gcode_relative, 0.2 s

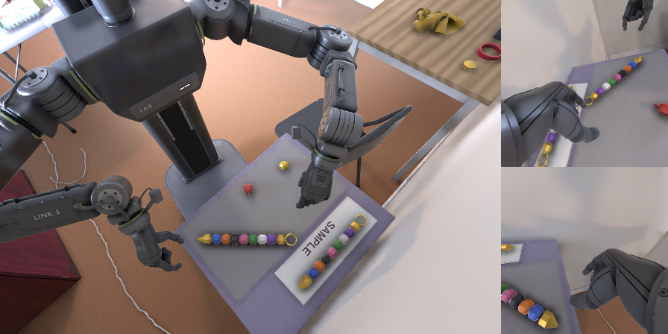R 460 -184 106, 26 39 -88, 84 -55 0, 27, tips 12 12 105, 13 66 105, 5 37 62, -8 34 56, -18 33 50. L 516 135 108, -21 -14 -97, -69 72 5, 26, tips 13 -12 105, 12 -66 105, 5 -37 62, -9 -34 55, -18 -33 50. Base. Camera 660 -50 711, -42 19 -89, 57 82 -9

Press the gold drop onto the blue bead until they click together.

M2
